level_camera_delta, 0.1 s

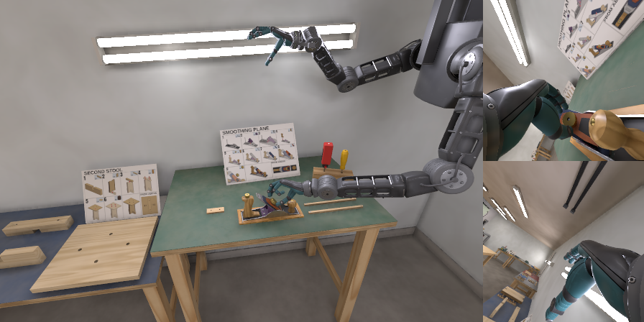R 69 29 974, -81 57 -11, -57 -82 -8, 96, tips 15 -12 123, 21 106 124, 4 106 125, -13 107 122. L 112 596 753, -70 71 -7, 58 50 -64, 35, tips 14 -21 125, 24 -71 126, 6 -71 125, -10 -40 66. Base. Camera 680, -3 47 88, 100 5 0

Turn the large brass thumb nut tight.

R500500500500500500500t500500500i500500500m500500500r500500500 L500502501534465505497t503497499m500500500r500500500 B500500500
